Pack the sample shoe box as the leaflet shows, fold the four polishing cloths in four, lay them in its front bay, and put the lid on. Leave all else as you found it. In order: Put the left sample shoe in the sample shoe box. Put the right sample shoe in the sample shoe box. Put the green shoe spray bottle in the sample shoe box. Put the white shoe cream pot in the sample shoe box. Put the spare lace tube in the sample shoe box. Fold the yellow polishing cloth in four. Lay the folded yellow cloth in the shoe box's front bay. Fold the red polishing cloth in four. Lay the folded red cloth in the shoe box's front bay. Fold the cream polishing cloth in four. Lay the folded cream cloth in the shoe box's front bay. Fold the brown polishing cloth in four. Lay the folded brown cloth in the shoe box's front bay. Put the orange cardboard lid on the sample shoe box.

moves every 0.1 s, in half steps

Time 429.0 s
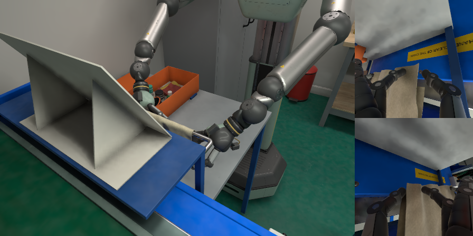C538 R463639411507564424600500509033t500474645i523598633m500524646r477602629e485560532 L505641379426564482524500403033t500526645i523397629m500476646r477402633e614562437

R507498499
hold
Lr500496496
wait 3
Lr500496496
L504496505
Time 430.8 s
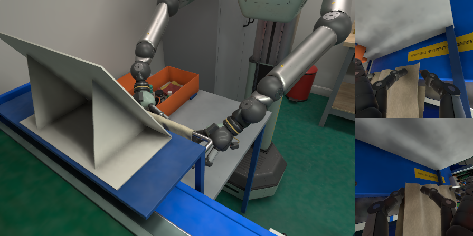C538 R463639411507564424600500509028t500476645i523602629m500521646r477603629e485559532 L505641379426564482524500403028t500524644i523398629m500478646r477401633e614562437

Rt500502500i500501500m500498500r500500501 Lt500498500i500501500m500502500r500496497
Rt500501500m500499500 Lt500499500
Rt500504499i500497502m500495499r500501499 Lt500497499i500501500m500504499r500498498
Rt500508498i500494505m500489497r500494505 Lt500499501i500497497m500500501r500498498
Ri500494505r500494505 Lt500499500i500496497m500502500r500500499
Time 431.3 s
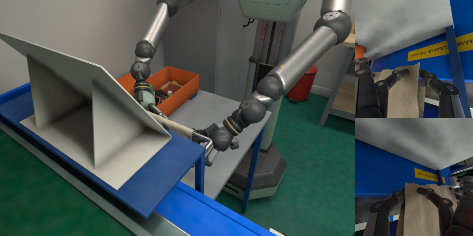C538 R463639411507564424600500509012t500482643i523599632m500512644r477598633e485559532 L505641379426564482524500403022t500521644i523402633m500482646r477398630e614562437

Rt500507499i500494505m500492498r500494505 Lt500501501i500495496m500498501r500499499
Rt500505499i500494505m500495499r500494505 Lt500498501m500501501
Rt500503500i500493505m500498500r500493505 Lt500498500m500503500
Rt500501501i500493504m500501502 Lt500499500m500500501
Rt500501501i500494504m500500501 Lt500497500m500502500
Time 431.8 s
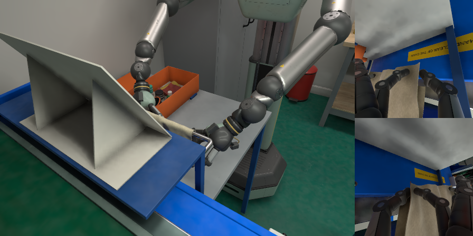C538 R463639411507564424600500509003t500487643i523589640m500507644r477589640e485559532 L505641379426564482524500403020t500520645i523398630m500483647r477398629e614562437

Ri500495503m500501501r500498501 Lt500498499m500503499
Rm500501501 Lt500494498i500501501m500509497r500504503
Ri500500499m500502501r500501499 Lt500498500i500499499m500501500r500499500
Rt500499501i500504497m500502501 Lt500499500m500501500r500499500
Ri500507495m500502501r500504497 Lt500502501m500497501
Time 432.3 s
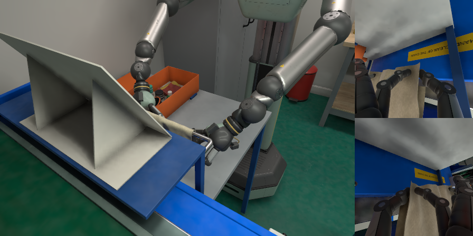C538 R463639411507564424600500509004t500487644i523588640m500509645r477589639e485559532 L505641379426564482524500403012t500517644i523399631m500487646r477397629e614562437

Ri500507496r500504497 Lt500498501m500500501
Rt500499501i500508495m500502501r500507495 Lt500499500m500502500
Ri500510493m500503501r500510493 Lt500500501m500500501r500499499
Rt500499501i500509493r500510493 Lt500500501
Lt500497499i500499499m500504498r500499499
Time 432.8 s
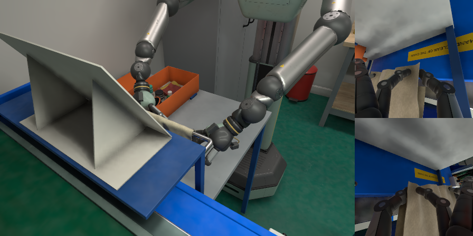C538 R463639411507564424600500509008t500486645i523601631m500512646r477601630e485559532 L505641379426564482524500403012t500517645i523399631m500487647r477399631e614562437

Rt500503499i500502498m500495499r500502498 Lt500498500i500498498m500501500r500498498
Rt500507497i500497502m500490496r500497502 Lt500496500m500502500
Rt500509496i500493506m500487495r500494505 Lt500497499i500499499m500503499r500498498
Rr500493505 Lt500499500i500498498m500500501
Ri500494505r500495504 Lt500498500m500501500
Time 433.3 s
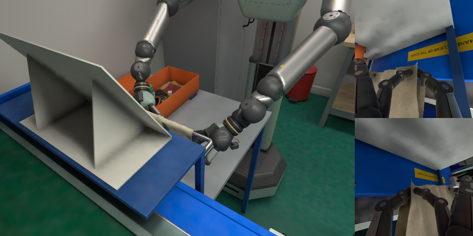C538 R463639411507564424600500509000t500489644i523597635m500506644r477592638e485559532 L505641379426564482524500403006t500513645i523400632m500490646r477400632e614562437

Ri500493505r500497502 Lt500496499i500499499m500505498r500499499
Ri500494504r500499501 Lt500492497i500502502m500511495r500502501
Ri500495503 Lt500492497i500506504m500512495r500505504
Ri500495503r500498501 Li500507505r500506504
Ri500494503r500499501 Li500506505r500504503
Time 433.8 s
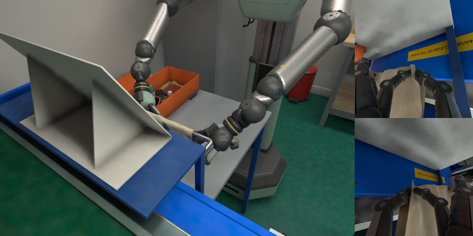C538 R463639411507564424600500509000t500489644i523588640m500506645r477588640e485559532 L505641379426564482524500403000t500510644i523407637m500493645r477409639e614562437

Ri500494503r500499501 Li500507504r500502502
Ri500495503r500498501 Lt500493497i500507504
Ri500495503r500499500 Li500506504
Rt500506498 Li500507504r500501501
Ri500498501 Lr500502501
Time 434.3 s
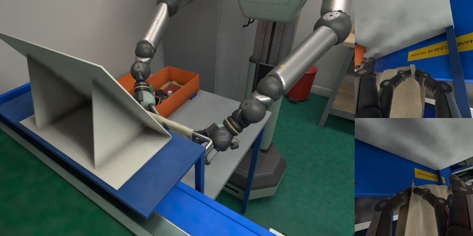C538 R463639411507564424600500509000t500489644i523580645m500507645r477583643e485559532 L505641379426564482524500403000t500510644i523417643m500493645r477410640e614562437

Rr500505497 Li500503502r500502501
Li500503501r500500499
Rt500506498 Li500502500r500497498
R504498505m500491496 L505498507i500501500
R508498511501500498500 L510498512501500498500i500502501
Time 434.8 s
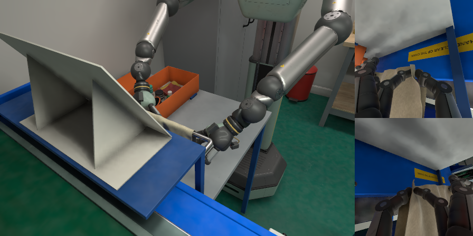C538 R464639411507564424600500509000t500490644i523580645m500507645r477588641e485559532 L505641380426565482524500403000t500510644i523420644m500493645r477415643e615562437

R511496517 L513496518504500497500
R516496522504500497500 L518494525504502497500
R520498526506500497500 L525496531505500496500
R523498530507500495500 L527498534506500497500e523486487
R525498534507500495500t500506497 L527496534509500496500
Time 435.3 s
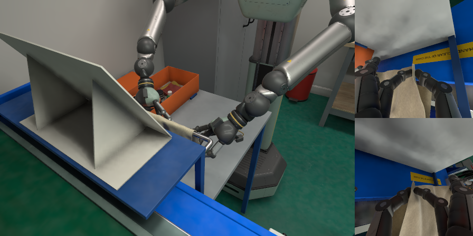C538 R468639418509568427600496509000t500490644i523580645m500507645r477588641e481557538 L511641387428568485524504403000t500510644i523422645m500493645r477415642e622559433

R523498534508500493500 L527496534510500494500
R523498534512500490500 L527496534512502490500
R525498534514498490500 L527494534514502490500
R525498534517498489500e499478493 L525492534517500489500
R527498534518500487500 L527496534518500487500
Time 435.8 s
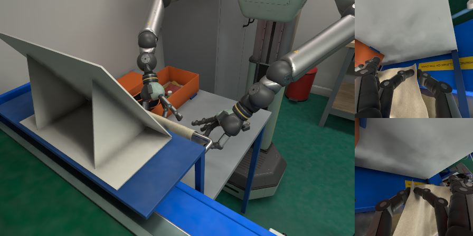C538 R474639427516575436599486508000t500490644i523580645m500507645r477588641e477553542 L518640396435576494525514404000t500510644i523422645m500494645r477415642e628554430

R525496534518500487500 L528492533518500487500
R526498536518500487500 L528492533518500487500
R524498535517500489500 L528494533518502487500
R526500536517500489500 L527496534518502487500
R524498535518500487500 L528496533517500489500
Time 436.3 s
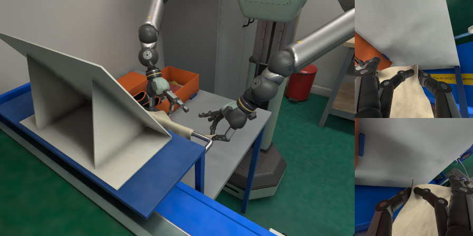C538 R481640436525582449596473504000t500490644i523580645m500507645r477588641e476549543 L525639405444583508527527408000t500510644i523422645m500494645r477415642e630550429

R525496534518498487500 L528498533517500489500
R527496534517498489500 L528498533517500489500
R529498535517500489500 L528498533515500488500
R527498534517500489500 L528498533515502488500
R527498534515500488500 L527498534517502489500
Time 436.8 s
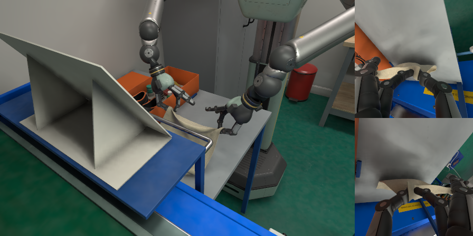C538 R488639445535586463593462500000t500490644i523580645m500507645r477588641e476547543 L533639414453586521530538413000t500510644i523422645m500494645r477415642e631548429

R528498533515500488500 L527498534517500489500
R530498534517500489500 L530498534515500488500
R529498531516500490500 L528498533515500488500
R528498533514500490500 L528498533515500488500e489490503
R527498534514500490500 L528498533514500490500
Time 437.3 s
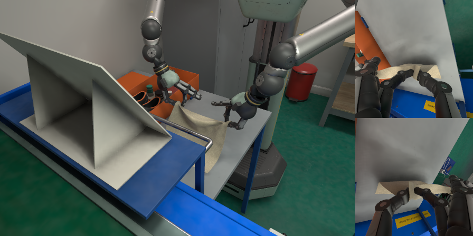C538 R496639454544586475588453493000t500490644i523580645m500507645r477588641e476546543 L540639422463587534535547419000t500510644i523422645m500493645r477414642e632547429

R527498534514498490500 L528498533514502491500
R528496533511498492500 L527498534513502493500
R528494533510500494500 L528494533510500494500
R527492534510500494500t500506498 L528490533508500493500
R528488533510500494500 L528488533508500493500
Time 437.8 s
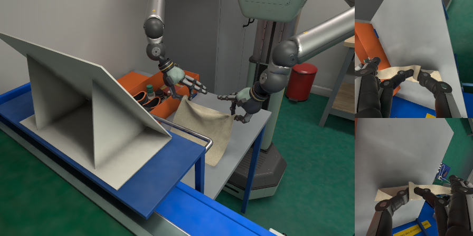C538 R503638463550585484585448488000t500490644i523580645m500507645r477588641e475546545 L548637431469585542539552424000t500510644i523422645m500493645r477414642e635546428

R526486532508500493500e497488505 L528486533510500494500
R528484533508500493500e496488507 L528484533510500494500
R526484532510500494500e498496504 L526484532510500494500
R525484529508500493500 L524484528508500493500
R521488525507500495500 L521486525507502495500
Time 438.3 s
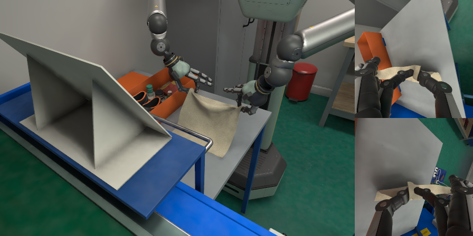C538 R510634471555583490581444484000t500490644i523580645m500507645r477588641e473544549 L554634439474583549542556428000t500510644i523422645m500493645r477414642e640545427

R515490519505498496500 L515488519506502497500
R510492512504498497500 L510492512504500497500
R506496505m500490496 L505496507
hold
hold
hold
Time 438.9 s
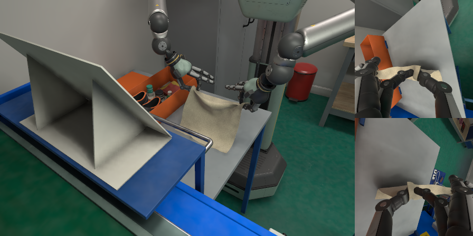C538 R512633473556582493581443483000t500490644i523580645m500507645r477588641e473543549 L556633441475582551543557429000t500510644i523422645m500493645r477414642e642545427

Rt500507497
hold
L500500500
hold
hold
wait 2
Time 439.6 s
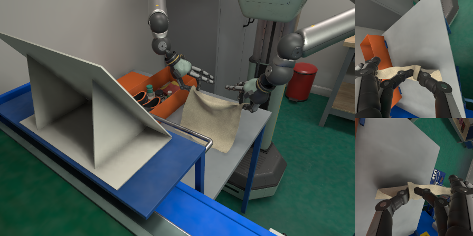C538 R512633473556582493581443483000t500490644i523580645m500507645r477588641e473543549 L556633441475582551543557429000t500510644i523422645m500494645r477414642e641545427

hold
hold
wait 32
R505492507 L505494507
R510488512 L510488512
R512484515 L514482516
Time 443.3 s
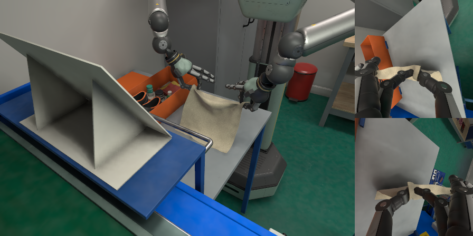C538 R512632474556582493581443483000t500490644i523580645m500507645r477588641e472543551 L557632442475582551543557429000t500510644i523422645m500494645r477414642e643545427

R517480520 L518478521
R520476522 L520476522
R523474525 L521474525
R523474525 L522474527
R522476527 L524476528
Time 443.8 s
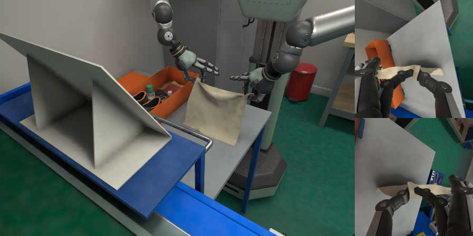C538 R517626479556583493581444483000t500490644i523580645m500507645r477588641e470541557 L562626448475582551543556429000t500510644i523422645m500494645r477414642e651543427

R524478528 L524476528
R524478528 L522478527
R522478527 L522478527
R522480527 L524480528e521490502
R523482530e496490521 L524480528e520490501
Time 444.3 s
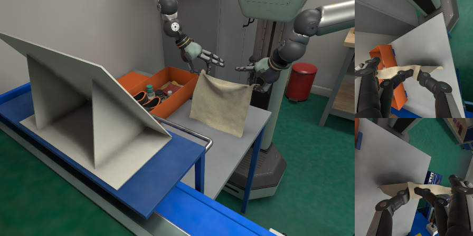C538 R523620486556582493581444483000t500490644i523580645m500507645r477588641e468540564 L568620455475582551543556429000t500510644i523422645m500494645r477414642e658541427

R523482530 L523480530e520492501
R523482530 L525482531
R525482531 L525482531
R525482531 L525484531
R523484530 L523484530
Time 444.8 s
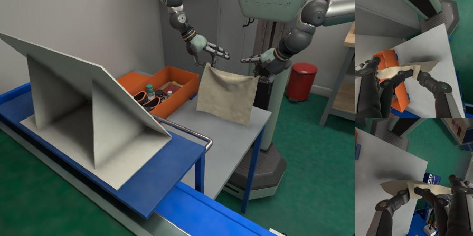C538 R530616494556582493581443483000t500490644i523580645m500507645r477588641e467538570 L574615463475582551543556429000t500510644i523422645m500494645r477414642e666540428

R523486530 L525486531
R525486531 L525486531
R523488530 L523486530
R519490528 L519488528
R516492522 L516492522
